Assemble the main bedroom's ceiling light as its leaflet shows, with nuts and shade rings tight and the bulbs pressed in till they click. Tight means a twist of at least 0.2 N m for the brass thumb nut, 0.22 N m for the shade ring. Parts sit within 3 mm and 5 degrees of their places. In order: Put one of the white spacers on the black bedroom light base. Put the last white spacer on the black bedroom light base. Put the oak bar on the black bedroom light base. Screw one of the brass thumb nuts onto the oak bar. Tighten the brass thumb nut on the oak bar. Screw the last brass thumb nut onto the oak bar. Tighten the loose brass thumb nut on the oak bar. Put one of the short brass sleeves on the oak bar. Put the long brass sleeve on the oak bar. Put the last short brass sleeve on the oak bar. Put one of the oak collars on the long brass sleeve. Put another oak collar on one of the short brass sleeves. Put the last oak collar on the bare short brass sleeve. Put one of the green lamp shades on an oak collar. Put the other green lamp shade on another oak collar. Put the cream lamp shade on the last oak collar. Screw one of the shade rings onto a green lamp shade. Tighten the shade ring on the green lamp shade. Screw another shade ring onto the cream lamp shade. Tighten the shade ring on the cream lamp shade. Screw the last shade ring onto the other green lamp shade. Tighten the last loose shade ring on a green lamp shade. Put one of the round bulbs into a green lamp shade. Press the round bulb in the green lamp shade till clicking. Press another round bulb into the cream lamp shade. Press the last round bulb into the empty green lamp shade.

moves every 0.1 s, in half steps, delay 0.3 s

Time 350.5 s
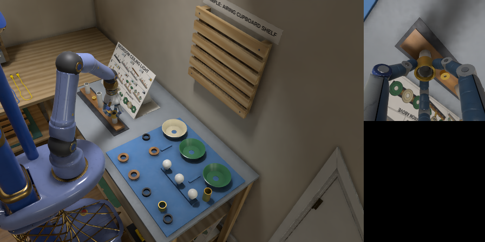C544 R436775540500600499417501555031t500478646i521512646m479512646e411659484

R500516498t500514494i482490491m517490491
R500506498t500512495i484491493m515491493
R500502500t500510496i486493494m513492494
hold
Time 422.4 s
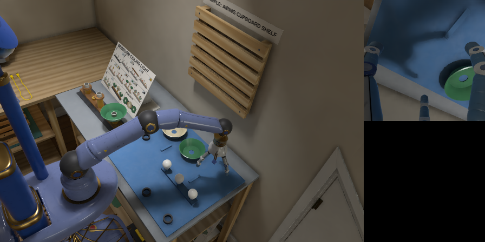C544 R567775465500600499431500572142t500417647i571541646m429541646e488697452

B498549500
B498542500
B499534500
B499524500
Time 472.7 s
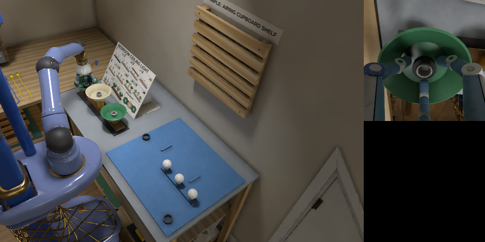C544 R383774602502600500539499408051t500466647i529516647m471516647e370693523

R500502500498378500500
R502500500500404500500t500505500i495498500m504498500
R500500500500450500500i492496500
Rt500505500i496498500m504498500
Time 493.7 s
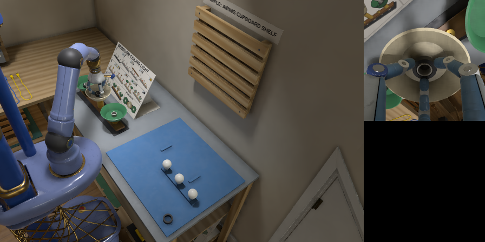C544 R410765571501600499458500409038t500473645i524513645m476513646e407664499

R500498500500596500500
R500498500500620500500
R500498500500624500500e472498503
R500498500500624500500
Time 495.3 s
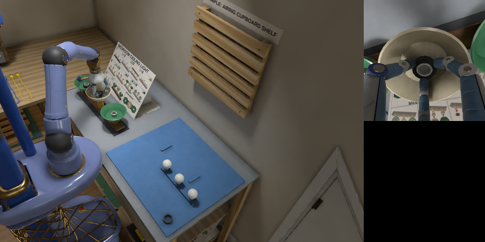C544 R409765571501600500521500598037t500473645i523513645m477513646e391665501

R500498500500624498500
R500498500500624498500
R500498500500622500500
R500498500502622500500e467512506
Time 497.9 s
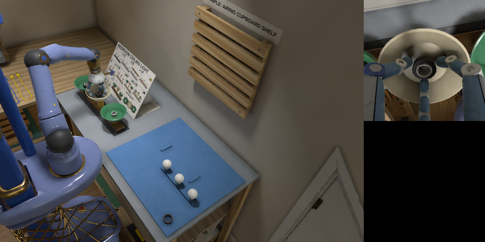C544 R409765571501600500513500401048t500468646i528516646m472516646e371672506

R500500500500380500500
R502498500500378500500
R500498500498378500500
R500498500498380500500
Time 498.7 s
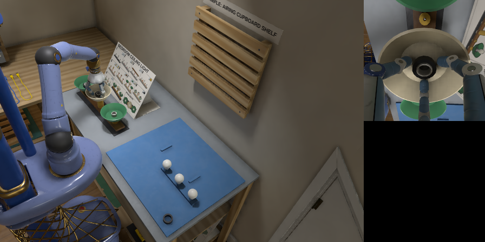C544 R409765571501600499598499520050t500467647i529517646m471516646e384666502

R502498500500380500500
R500500500498378500500
R500500500498378500500
R500500500500378500500
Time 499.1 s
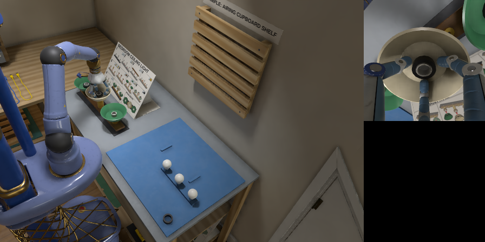C544 R409765571501600500536500593050t500467647i529517646m471516646e390665501

R500500500500378500500e518498497
R500500498500378500500
R500500500500378500500
R502498500500380500500
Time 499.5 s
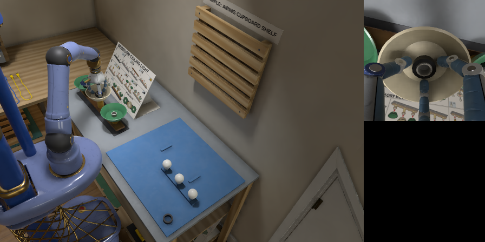C544 R410765571501600499451501587050t500467647i529517646m471516646e396664500

R500498500500380500500
R500500500500378500500
R500500500500378500500t500503500i499499500m502499500e518500499
R500500500500378500500t500505500i497498500m504498500
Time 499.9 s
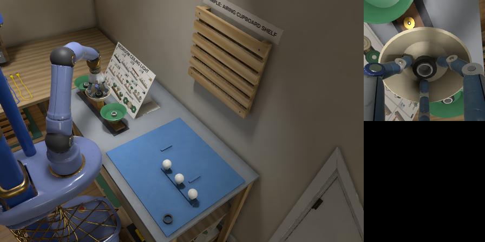C544 R410765571501600500402501518050t500467647i529517646m471516646e400664500

R500498498500386500500t500505500
R500500498500426500500i497498500m504498500
R500500500
Rt500509497i489494496m511494496
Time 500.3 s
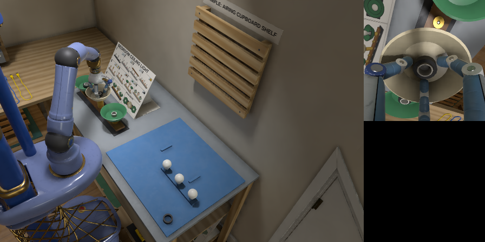C544 R410765571501600500417500444048t500469647i528516646m472516646e405664499

Rt500517493i481489491m519490491
R500500500500500500500t500518492i478487489m522488489
Rt500515494i481489491m519490491
R500498498500508500500t500514494i483490492m518491492
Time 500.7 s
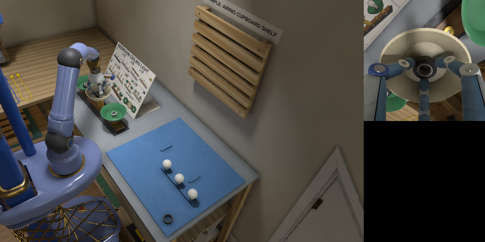C544 R410765571501600500449500414039t500474646i524514646m476513646e407664499

R500498498500550500500t500513495
R500498498500594500500i483490493m517491493
R500498498500618500500
R500498500500622500500i483492493m515490493
R500498500500622500500t500513495e470500504
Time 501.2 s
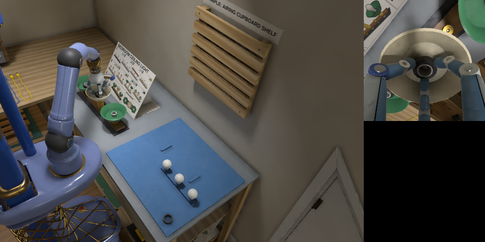C544 R410765571501600500438500422038t500474646i525513645m477514646e406664499

R500500500500620500500t500512495i483493493m514490493
R500500500500622500500i484493494m514491494
R500498500500624500500
R500498500500622500500
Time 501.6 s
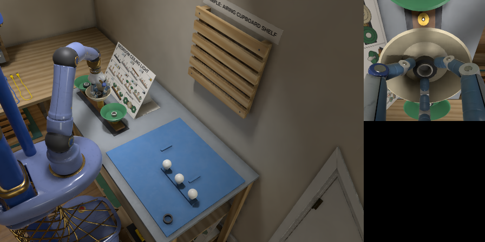C544 R410765571501600499401501486038t500474646i525513646m477514646e401664500

R500500500500622500500i483493493m514490493
R500500500500622500500
R500500500500622500500e470504504
R500500500500622500500
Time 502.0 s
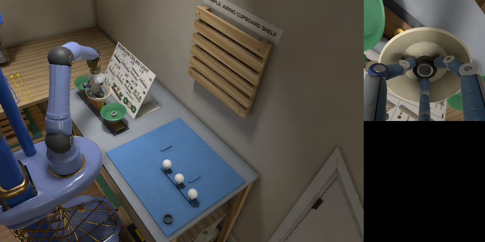C544 R410765571501600499434501575038t500474646i525513646m477514646e397664500

R500498500500620498500t500514495i482492493m515490493
R500498502500622498500
R500500502502620500500
R500500500502622500500
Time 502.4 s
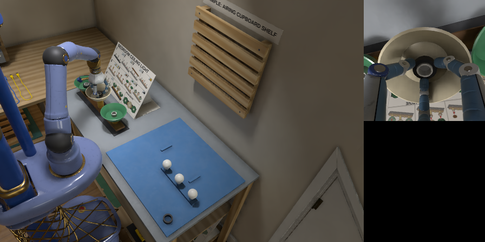C544 R410765571500600499516501599038t500473646i524513646m477513646e391665501

R502500500500622500500t500513495i484493494m515492494e467508506
R502500500500620500500i485493494m514492494
R500500500500620498500t500512495i486494494m513492494
R502500500500622498500t500511496m513492495
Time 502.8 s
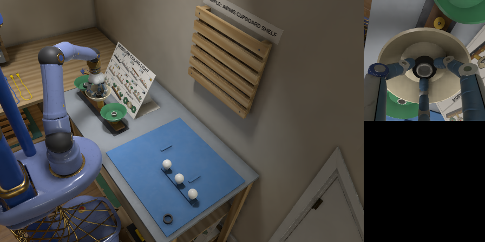C544 R409765571500600500587500550038t500473646i524513646m476513646e386666502

R502500500500622500500i487494495m512493495
R502500500500622500500
R500500500500622498500e461518509
R500500500500622498500
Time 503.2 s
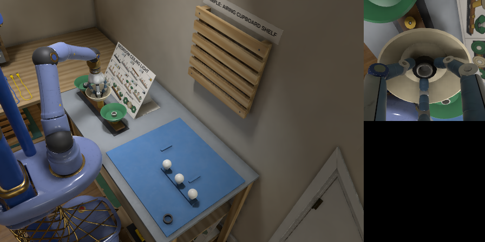C544 R409765571501600499594499465038t500473646i524513646m476513646e379668504

R500500498500622500500
R502500498500622500500i487494495e461524509
R502500498500614500500t500508497i490496496m509494496
R500500500500572498500t500503499i497499499m503498499
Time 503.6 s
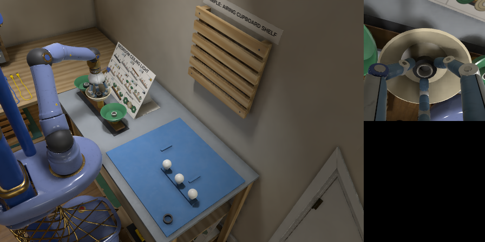C544 R409765571501600500533499405038t500473646i524513646m476513646e372671505

R500500500500528500500t500499500i501500500m500501500
Rt500499500i501501500m499501500
Rt500498500i501501500m498501500
Rt500498500i502501500m498501500
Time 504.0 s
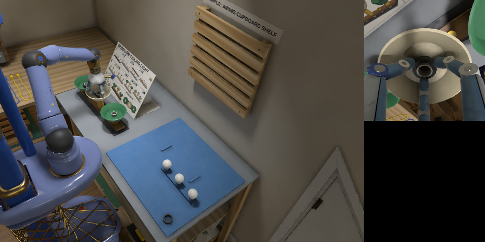C544 R409765571501600500460500408039t500473646i525514646m476513646e366676507

Rt500497500i502502500m497501500
Rt500497500i502501500m498501500
Ri501501500m498501500
Rt500498500
R500500498500492500500m499501500
R500500498500452500500
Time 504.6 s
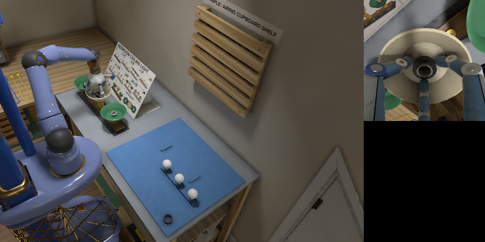C544 R409765571500600500458500409048t500468646i528516646m472516646e366676507

R502500500500410500500
R502498500500388500500
R500498500500386500500i501501500
R500498500500384500500
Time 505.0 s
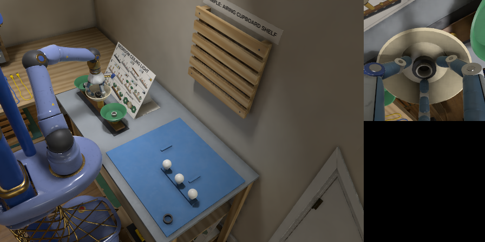C544 R409765571500600500480500402050t500467646i528516646m471516646e367675507

R500500500500384500500e527486493
R500500500500382500500
R500500500500390500500t500502500i498499500m502499500
R502498500500430500500t500504500i494496500m507496500
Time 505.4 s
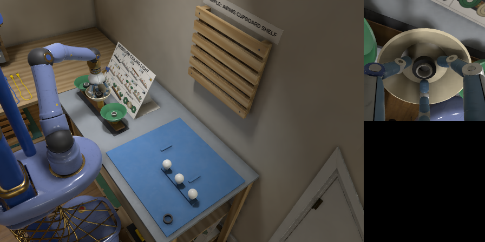C544 R409765571501600500559499419051t500467646i529517646m471517646e374670505

R500500500500474500500t500504500i492495500m505497500
Rt500504500i497498500m504498500
R500500500t500504500i501500500m500501500
Rt500505498i493496497m507496497
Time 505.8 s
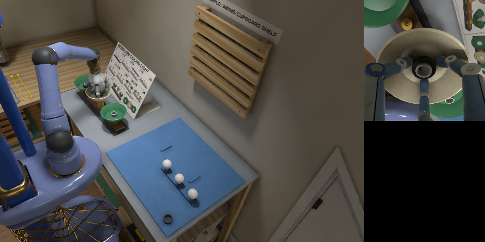C544 R410765571501600500595499469044t500469646i526515646m474515646e379668504

Rt500518492i475486487m524486487
Rt500530484i462478474m537478474
Rt500533481i460477469m540476469
Rm539477470
Ri461478470
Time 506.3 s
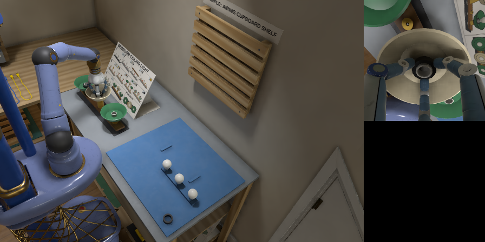C544 R409765571501600500595499469037t500473646i523513646m477514645e380668504

Rt500532482
hold
hold
R500498498500506500500
R500498498500516500500
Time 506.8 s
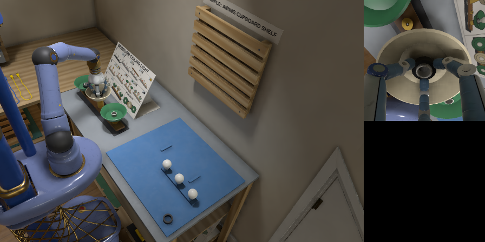C544 R409766571501600500595499469036t500474645i522513645m477513645e380668504

R500498500500526500500
R500498500500536502500
R500498498500542502500
R500498498500546500500
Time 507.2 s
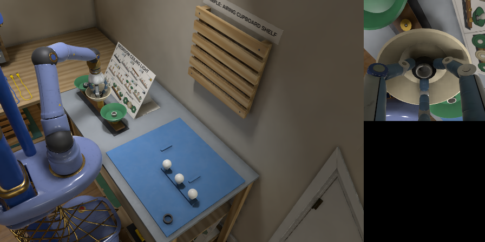C544 R409766571501600500593499462036t500474645i522513645m477513645e379668504

R500498500500546500500
R500498500500542500500
R500498500500538500500
R500498500500536500500e482506501
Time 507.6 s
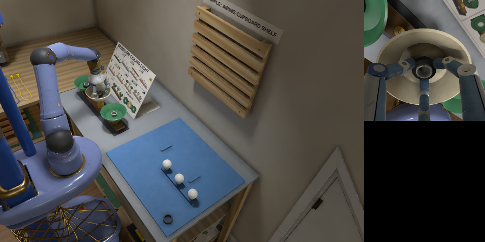C544 R409766571501600500580499439036t500474645i522513645m477513645e377669504

R500498500500534500500
R500498500500532500500
R500498500500530500500
R500498500500526500500
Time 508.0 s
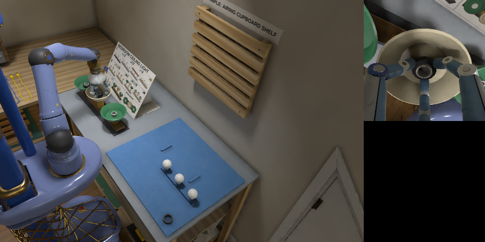C544 R409766571501600500559499419036t500474645i522512645m477514645e375670505

R500498500500524500500
R500498500500524500500
R500498500500522500500i459481470
R500498500502520500500
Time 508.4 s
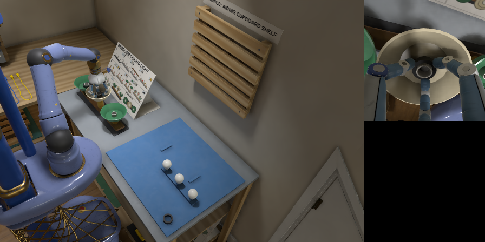C544 R409765571501600499541499409036t500474645i523512645m478514645e373671505

R500498500502520500500i457483469m535472471
R500496500500518500500
R500496500500516500500i456485469m534471471
R500498500500516500500
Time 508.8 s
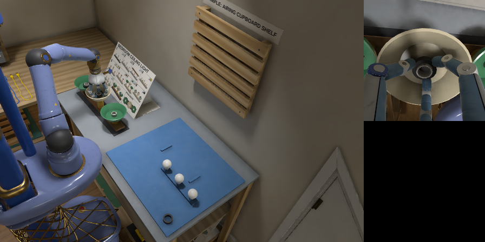C544 R409765571501600500525500403036t500474645i524509645m480517645e372672506

R500498500500516500500
R500498500500514500500i456486469m534469470
R500498500500512500500
R500498500500512500500i455487469m533468470
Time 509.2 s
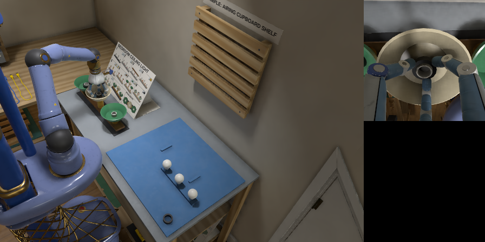C544 R409765571501600500515500401036t500474645i524509645m480517645e371672506

R500498500500512500500
R500496500500512500500i455488469
hold
Ri454489469m533467470
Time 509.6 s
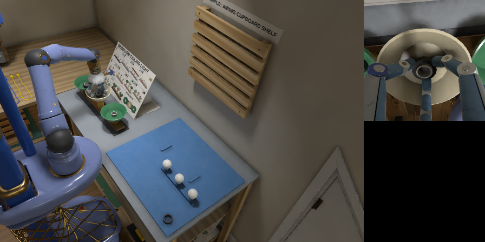C544 R409765571501600500508500400036t500474645i524509645m480517645e370673506

hold
hold
Rt500517493i473493488m520481488
Rt500501500i500499500m501500500
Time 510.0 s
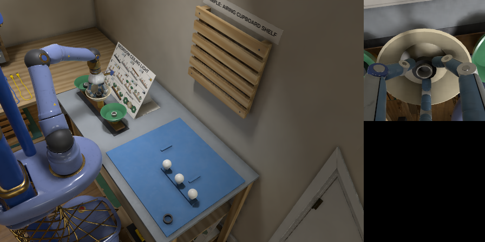C544 R409765571501600499505499400036t500474645i524509645m480517645e370673506

Rt500499500i501500500m500501500
Rt500499500m499500500
Rt500498499i500501499m499500499
Rt500498499i501501499m498500499
Rt500498500
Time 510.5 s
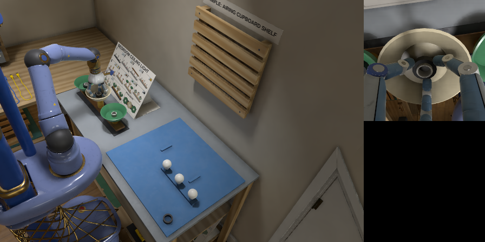C544 R409765571501600500504499400041t500472646i527510646m478519646e370673506

Rt500499500i501501500m498500500
R500488500t500501500i500501500m499500500
R500466500t500500501i501503501m498499501
R503450495t500496501i503505501m495500501
R508446488500498500500t500495501i503505501m495499501
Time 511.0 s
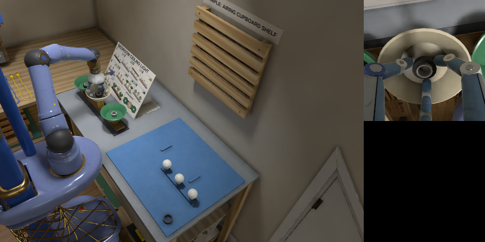C544 R409765571501600500503499400044t500470645i528511645m476519645e370673506

R526454475500492500500m495499501
R548468454500484500500
R571480434500472500500t500499500i501501500
R589488420498462500500e545466461
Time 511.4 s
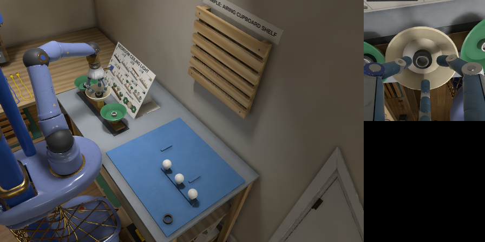C544 R410755570501600500505500400051t500466646i530516646m472518646e371670502

R597492412498450500500e551468460
R601498410498438500500
R600500408500430500500
R600502408500426498500
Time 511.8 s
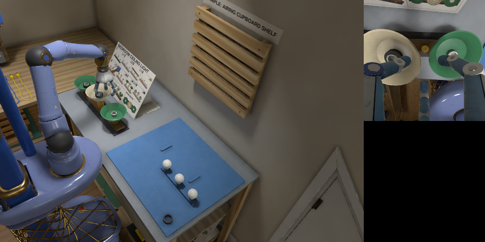C544 R426751555500600500526500404054t500465646i531517646m470517647e379662494

R596504406498424498500
R593506403498424498500
R591506401500424498500
R588508398500422498500
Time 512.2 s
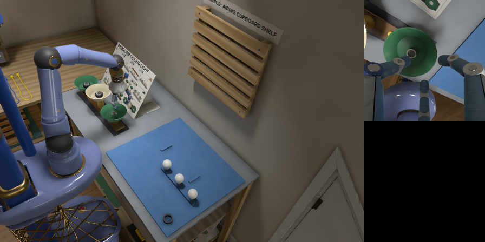C544 R447752536500600500570500429054t500465646i531517646m470517647e391656485

R586510394498422498500
R581512393498424498500
R579512391500424498500
R575512390500424500500
